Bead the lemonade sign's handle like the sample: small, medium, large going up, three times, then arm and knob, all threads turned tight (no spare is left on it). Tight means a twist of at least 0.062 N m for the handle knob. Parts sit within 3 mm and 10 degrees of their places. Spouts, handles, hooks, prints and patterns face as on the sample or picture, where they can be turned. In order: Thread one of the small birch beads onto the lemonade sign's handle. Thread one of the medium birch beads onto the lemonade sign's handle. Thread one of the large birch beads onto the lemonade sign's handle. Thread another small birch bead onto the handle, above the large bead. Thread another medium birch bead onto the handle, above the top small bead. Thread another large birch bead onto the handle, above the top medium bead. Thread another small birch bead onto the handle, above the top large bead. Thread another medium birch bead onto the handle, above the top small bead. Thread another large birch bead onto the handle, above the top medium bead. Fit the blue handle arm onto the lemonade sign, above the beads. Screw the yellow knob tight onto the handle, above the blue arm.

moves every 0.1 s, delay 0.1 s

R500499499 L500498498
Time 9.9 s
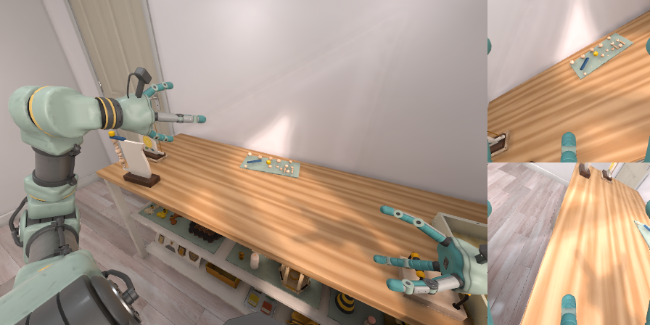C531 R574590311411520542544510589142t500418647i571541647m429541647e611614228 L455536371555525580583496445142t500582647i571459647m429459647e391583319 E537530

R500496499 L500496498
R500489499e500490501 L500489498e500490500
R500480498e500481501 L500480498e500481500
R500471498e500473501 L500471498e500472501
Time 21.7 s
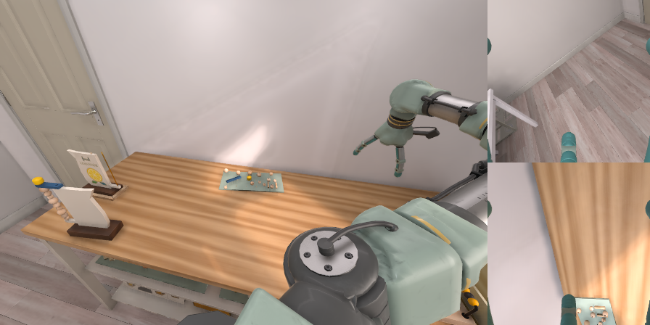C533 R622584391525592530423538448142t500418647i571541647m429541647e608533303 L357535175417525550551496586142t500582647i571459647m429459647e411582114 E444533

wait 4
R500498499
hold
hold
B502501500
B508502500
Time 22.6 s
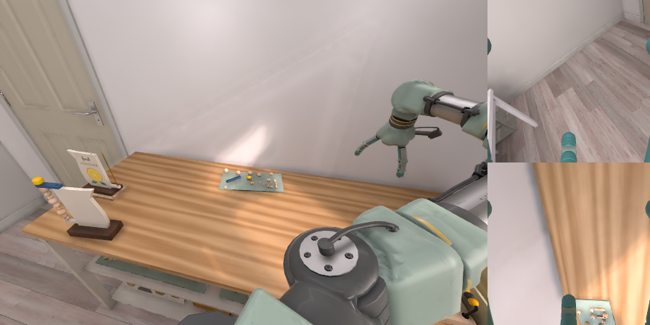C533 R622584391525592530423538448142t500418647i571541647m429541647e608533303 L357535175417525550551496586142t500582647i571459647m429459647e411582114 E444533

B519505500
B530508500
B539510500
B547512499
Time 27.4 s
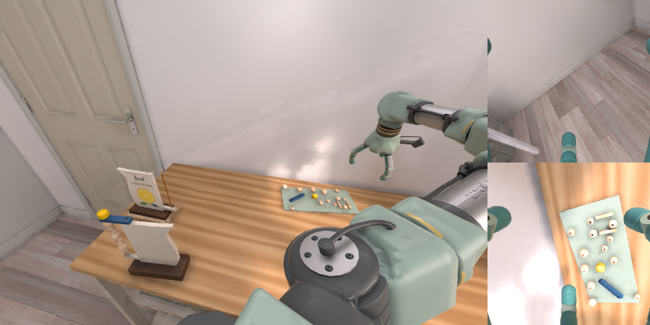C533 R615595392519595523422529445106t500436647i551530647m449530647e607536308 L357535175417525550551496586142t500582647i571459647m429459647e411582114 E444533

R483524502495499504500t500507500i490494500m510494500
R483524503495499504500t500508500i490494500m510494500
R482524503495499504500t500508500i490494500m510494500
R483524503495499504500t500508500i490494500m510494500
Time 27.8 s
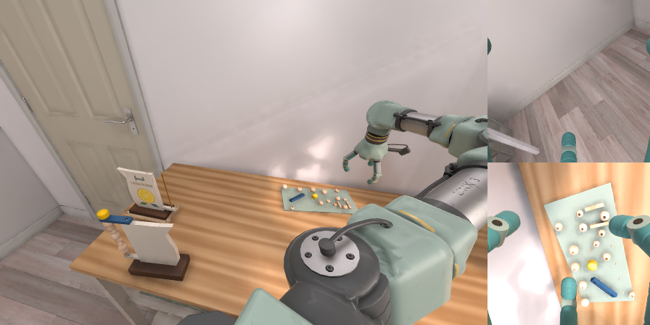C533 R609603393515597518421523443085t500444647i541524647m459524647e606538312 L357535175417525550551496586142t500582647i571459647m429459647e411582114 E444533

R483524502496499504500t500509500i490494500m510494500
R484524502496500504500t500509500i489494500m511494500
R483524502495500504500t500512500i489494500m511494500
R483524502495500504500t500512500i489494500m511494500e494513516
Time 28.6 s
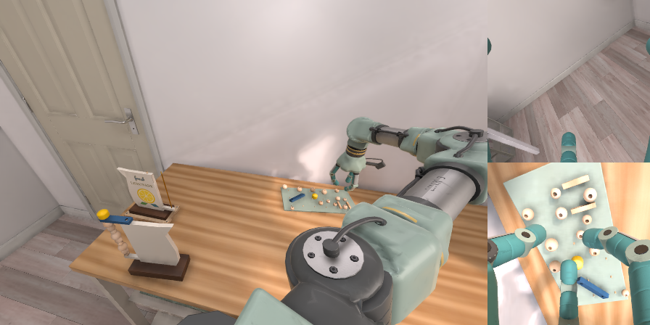C533 R597621394506600507420509440034t500471647i520512647m480512647e602546323 L357535175417525550551496586142t500582647i571459647m429459647e411582114 E444533

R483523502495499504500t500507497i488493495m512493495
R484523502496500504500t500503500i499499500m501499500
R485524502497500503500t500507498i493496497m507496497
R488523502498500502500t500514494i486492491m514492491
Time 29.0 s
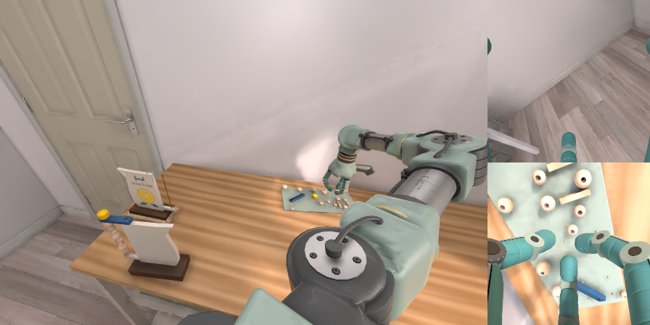C533 R592628395502600502420503439021t500477646i514508645m486508645e600549327 L357535175417525550551496586142t500582647i571459647m429459647e412582114 E444533

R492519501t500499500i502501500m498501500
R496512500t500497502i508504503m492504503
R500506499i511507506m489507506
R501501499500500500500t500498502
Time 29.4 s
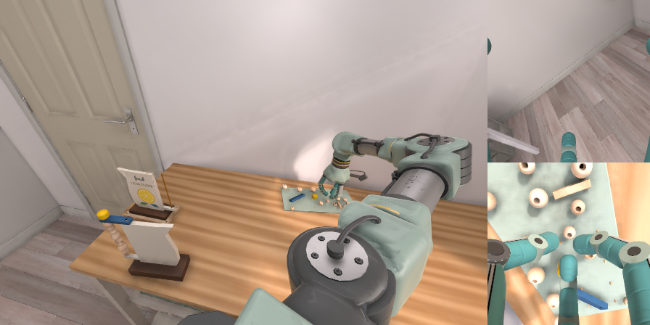C533 R589635396500600500421501439022t500479646i516509645m484509645e598552330 L357535175417525550551496586142t500582647i571459647m429459647e412582114 E444533

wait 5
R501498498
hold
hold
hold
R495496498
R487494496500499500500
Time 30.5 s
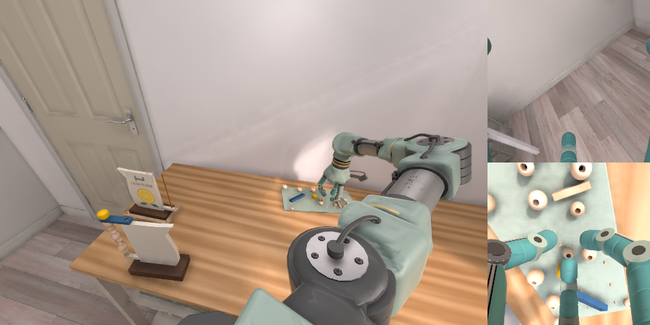C533 R589635396501600500421501439025t500479647i518510647m482510647e598552330 L357535175417525550551496586142t500582647i571459647m429459647e412582114 E444533

R475490493500498500500
R464487490500497500500
R454485487500496500500
R446486486500496501500e497494503
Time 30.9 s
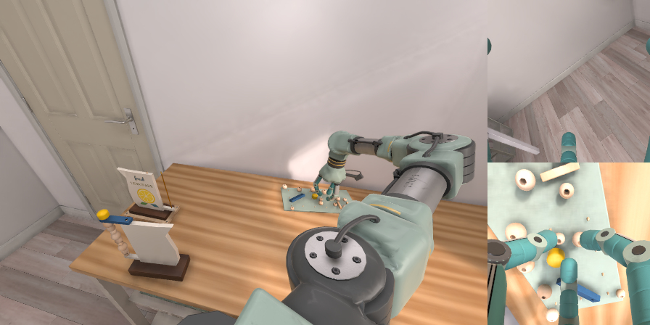C533 R582633394501600500422501438025t500479647i518510647m482510647e598550330 L357535175417525550551496586142t500582647i571459647m429459647e411582114 E444533

R442491485500495501500e494496507
R440498484500495501500e491502512
R444505485500496500500
R449510486500496500500
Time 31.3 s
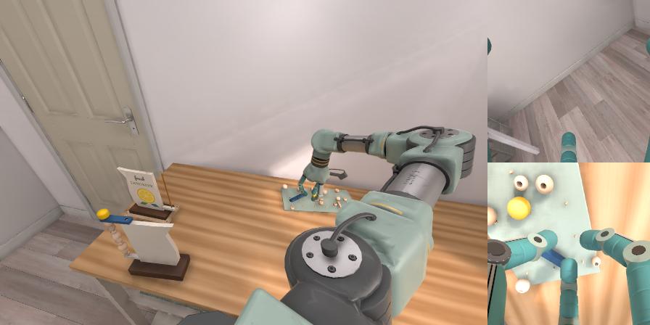C533 R564629389500600500425501434025t500479647i518510647m482510647e596548331 L357535175417525550551496586142t500582647i571459647m429459647e412582114 E444533

R462514490
R475515493
R488512495
R495508497
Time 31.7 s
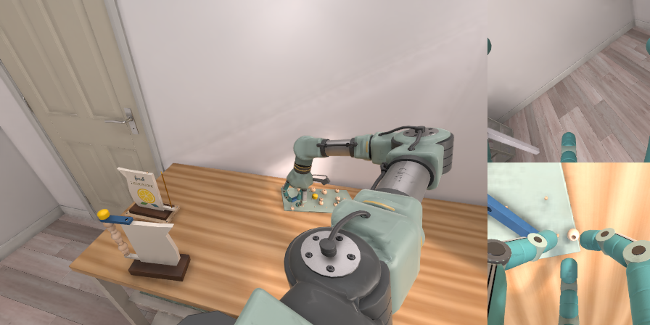C533 R550634386501600500427501431025t500479647i518510647m482511647e593549336 L357535175417525550551496586142t500582647i571459647m429459647e412582114 E444533

hold
hold
hold
hold
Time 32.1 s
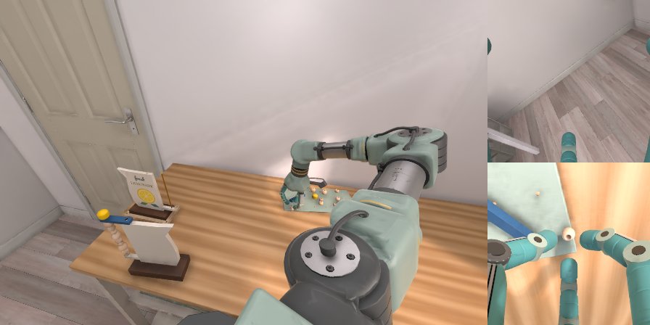C533 R548636385500600500427501431025t500479647i518510647m482511647e592550337 L357535175417525550551496586142t500582647i571459647m429459647e412582114 E444533

R502504500
R502509500
R502514500
R501514499
R501512499
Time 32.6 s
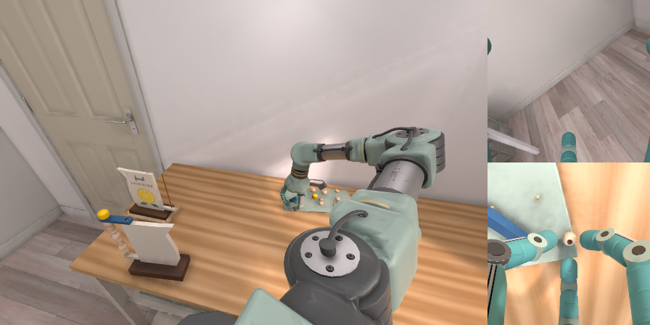C533 R549639385500600500427501431025t500479647i518510647m482511647e591550338 L357535175417525550551496586142t500582647i571459647m429459647e412582114 E444533

R501509499500500501500
hold
hold
hold
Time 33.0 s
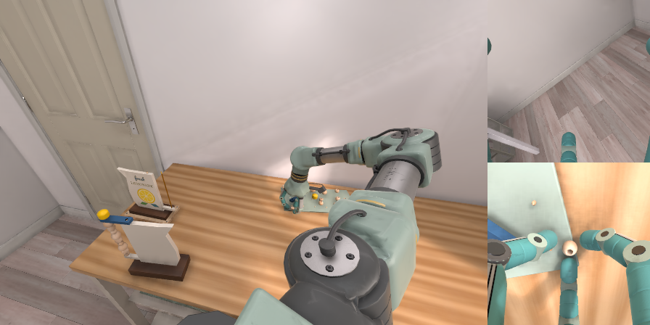C533 R549643385500600500427500431025t500479646i518510647m482511646e590551339 L357535175417525550551496586142t500582647i571459647m429459647e412582114 E444533

Rm499500500
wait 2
R500500499t500505500i496497500m504498500
hold
Ri496497500
Rt500505500i495497500m504497500
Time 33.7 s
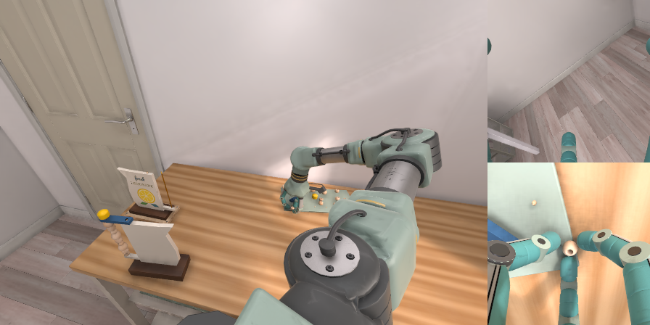C533 R549643385500600500427500431018t500483646i514508647m485509646e590551339 L357535175417525550551496586142t500582647i571459647m429459647e412582114 E444533

Rt500505500i495498500m504497500
Ri495498500
Rt500501500i498499499m501499500
Rt500502499i497498498m503498499
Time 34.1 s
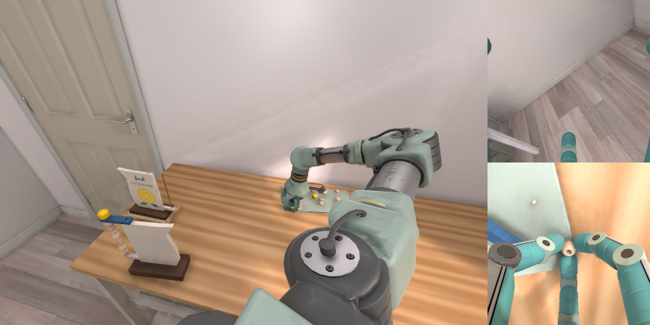C533 R549642386500600501427500431012t500486647i511507648m487507647e590551339 L357535175417525550551496586142t500582647i571459647m429459647e412582114 E444533

R501497499m503499498
R501491499
R500481499499499500500
R497470499500497500500
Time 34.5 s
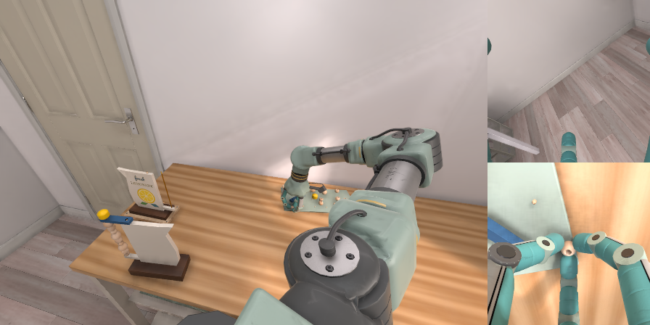C533 R549640385500600500428500431012t500486647i511506647m488508646e591550338 L357535175417525550551496586142t500582647i571459647m429459647e412582114 E444533

R485462498500494500500e502496497
R470458497500491500500e496500504
R456457496500489500500
R447458496500488500500
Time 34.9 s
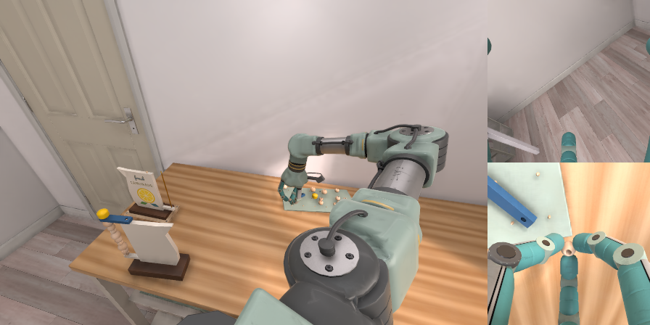C533 R541627385500600500434500425012t500486647i511506647m488508646e590549338 L357534175417525550551496586142t500582647i571459647m429459647e411581114 E444533

R444460496500487500500
R443462495500487500500
R443462495500487500500
R443462495500488500500
